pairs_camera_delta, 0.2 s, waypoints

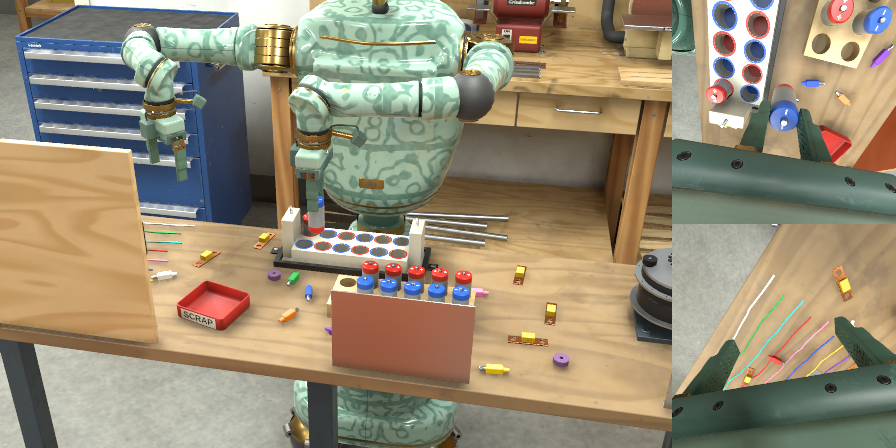R -362 -124 1757, 1 87 49, 63 37 -68, 110. L -40 -45 1601, 1 88 48, -22 47 -85, 31. Base. Camera 917, -1 -87 -49

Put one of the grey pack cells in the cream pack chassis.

R: position x=+0 y=+0 z=+0 | L: position x=-20 y=-28 z=+40 rotation rx=+0.3 ry=+0.0 rz=+0.1 grip=-31
